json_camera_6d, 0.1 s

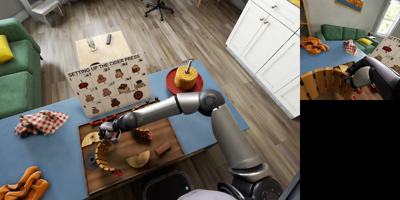R -215 182 680, -32 82 48, -83 -49 27, 4, tips 13 28 105, 17 45 106, 4 44 104, -11 42 103. Base. Camera 850, 0 -49 -87
{"arm": {"position": [-0.215, 0.182, 0.680], "rotation": [-0.457, 0.311, -0.834, -0.829, -0.488, 0.273], "gripper": 0.004, "thumb": [0.013, 0.028, 0.105], "index": [0.017, 0.045, 0.106], "middle": [0.004, 0.044, 0.104], "ring": [-0.011, 0.042, 0.103]}, "base": [0.000, 0.000, 0.000]}

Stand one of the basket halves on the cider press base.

{"arm": {"position": [-0.214, 0.176, 0.670], "rotation": [-0.457, 0.306, -0.835, -0.829, -0.487, 0.275], "gripper": 0.000, "thumb": [0.017, 0.059, 0.089], "index": [0.016, 0.026, 0.096], "middle": [0.003, 0.040, 0.101], "ring": [-0.010, 0.038, 0.100]}, "base": [0.000, 0.000, 0.000]}
